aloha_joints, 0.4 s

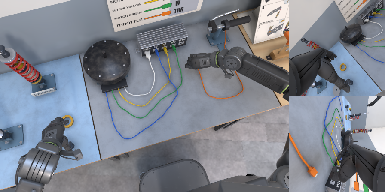R joints 68 56 -77 95 95 -36 -76, 600 -196 849, 63 1 -78, -2 100 0, 13, tips 14 21 90, 14 57 91, 5 37 62, -9 34 56, -18 33 49. L joints 134 97 -111 135 80 -81 39, 392 346 1003, 0 0 -100, -100 0 0, 81, tips 13 10 103, 18 -89 104, 3 -90 105, -11 -90 102, -24 -88 86. Torso joints 629. Base. Camera 215 116 1678, 33 -7 -94, -28 -96 -3
[2.347, 1.688, -1.935, 2.357, 1.393, -1.417, 0.687, 1.00, 0.013, 0.010, 0.103, 0.018, -0.089, 0.104, 0.003, -0.090, 0.105, -0.011, -0.090, 0.102, -0.024, -0.088, 0.086, 1.192, 0.984, -1.348, 1.658, 1.666, -0.625, -1.334, 0.16, 0.014, 0.021, 0.090, 0.014, 0.057, 0.091, 0.005, 0.037, 0.062, -0.009, 0.034, 0.056, -0.018, 0.033, 0.049, 0.629, 0.000, 0.000, 0.000]

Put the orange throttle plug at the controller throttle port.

[2.346, 1.686, -1.936, 2.357, 1.391, -1.417, 0.687, 1.00, 0.013, 0.010, 0.103, 0.018, -0.089, 0.104, 0.003, -0.090, 0.105, -0.011, -0.090, 0.102, -0.024, -0.088, 0.086, 1.112, 1.068, -1.324, 1.675, 1.759, -0.628, -1.452, 0.17, 0.014, 0.022, 0.091, 0.014, 0.056, 0.092, 0.005, 0.037, 0.063, -0.009, 0.034, 0.056, -0.018, 0.033, 0.050, 0.629, 0.000, 0.000, 0.000]
